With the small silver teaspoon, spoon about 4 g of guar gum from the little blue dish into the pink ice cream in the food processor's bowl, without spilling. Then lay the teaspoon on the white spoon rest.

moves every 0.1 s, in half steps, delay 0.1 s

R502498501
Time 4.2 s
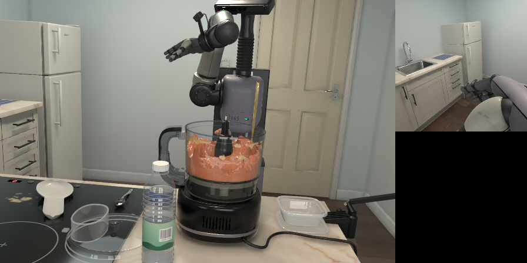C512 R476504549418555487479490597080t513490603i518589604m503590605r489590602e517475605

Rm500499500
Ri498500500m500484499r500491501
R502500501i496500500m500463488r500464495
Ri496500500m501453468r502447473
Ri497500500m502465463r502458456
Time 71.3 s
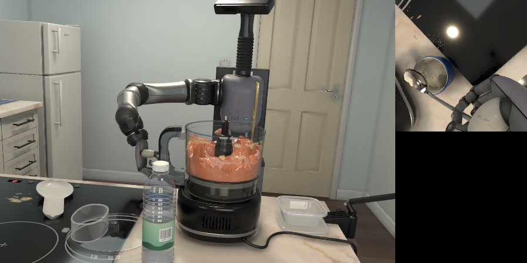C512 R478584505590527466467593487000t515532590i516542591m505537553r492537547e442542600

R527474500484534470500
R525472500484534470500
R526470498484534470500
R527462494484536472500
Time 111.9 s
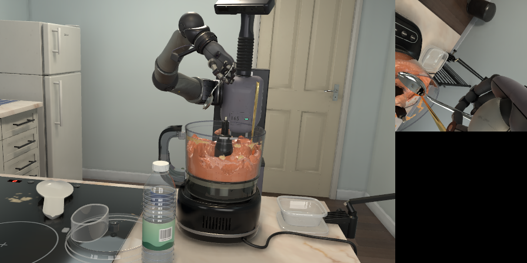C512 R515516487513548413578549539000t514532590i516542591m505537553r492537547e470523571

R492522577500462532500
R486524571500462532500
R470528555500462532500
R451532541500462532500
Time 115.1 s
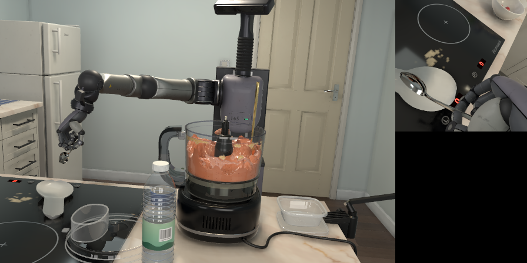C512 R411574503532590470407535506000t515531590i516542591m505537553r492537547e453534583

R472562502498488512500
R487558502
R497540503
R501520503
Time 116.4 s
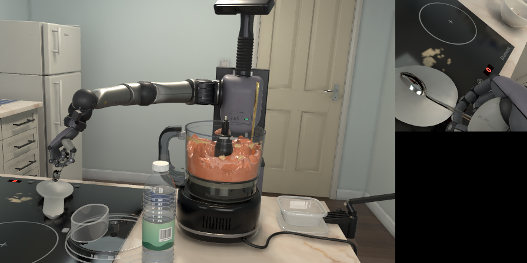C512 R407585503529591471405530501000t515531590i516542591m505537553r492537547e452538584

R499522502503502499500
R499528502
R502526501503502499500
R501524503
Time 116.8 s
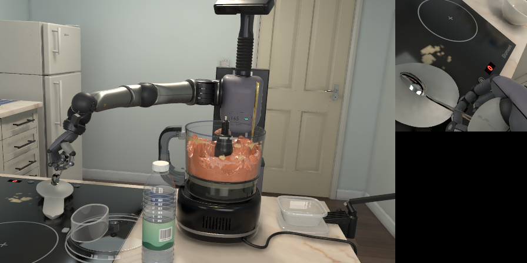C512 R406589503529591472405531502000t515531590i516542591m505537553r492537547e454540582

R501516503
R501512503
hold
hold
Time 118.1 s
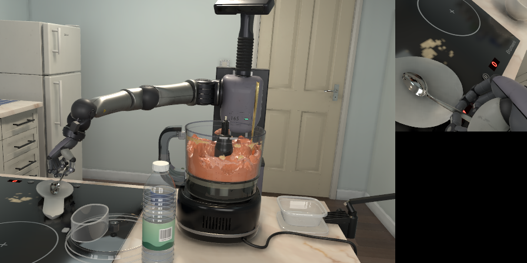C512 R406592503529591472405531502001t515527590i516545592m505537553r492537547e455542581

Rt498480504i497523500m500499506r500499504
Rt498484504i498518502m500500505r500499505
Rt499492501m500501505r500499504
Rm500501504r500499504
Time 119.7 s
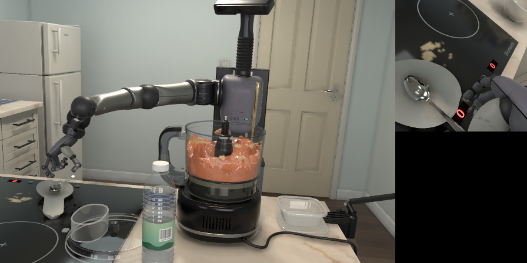C512 R406589503529591472405531503035t513507593i513572594m505537562r492534555e455540581

R508448509497500501500
R514438517497500503500
R521426526492500506500
R528418536491500508500e445480588
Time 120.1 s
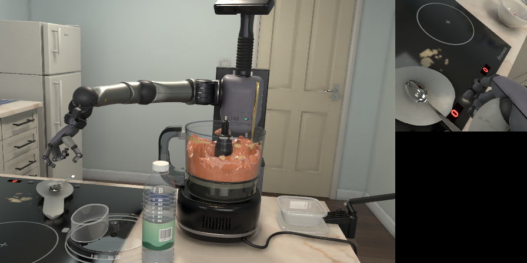C512 R407580504528591471404530502035t513507593i513572594m505537562r492534555e449536587

R533412542489500509500
R535414542489500509500
R532420537489500509500
R526440529491500508500
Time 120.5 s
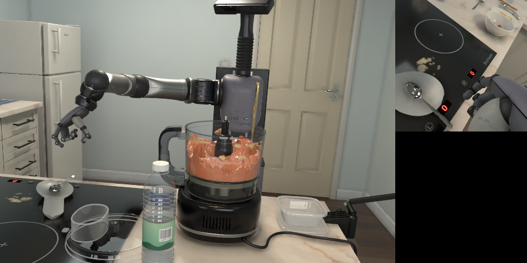C512 R412566511523591464403524501035t513507593i513572594m505537562r492534555e442533600

hold
hold
hold
hold
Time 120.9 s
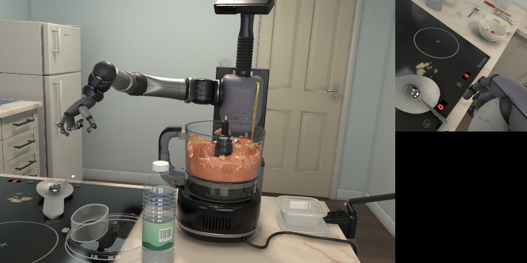C512 R414562513521590462403522500035t513507593i513572594m505537562r492534555e440533603

hold
hold
hold
hold
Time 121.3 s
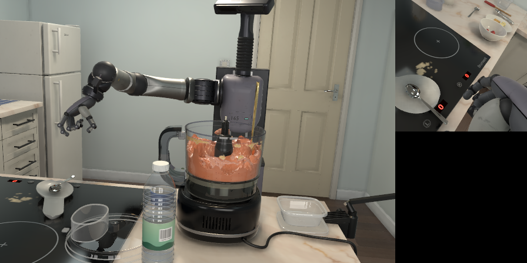C512 R414562513521590463403523500035t513507593i513572594m505537562r492534555e440533603

hold
hold
hold
hold
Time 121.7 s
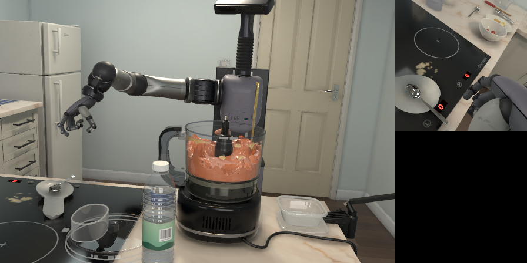C512 R414562513521590463403523500035t513507593i513572594m505537562r492534555e440533603

done
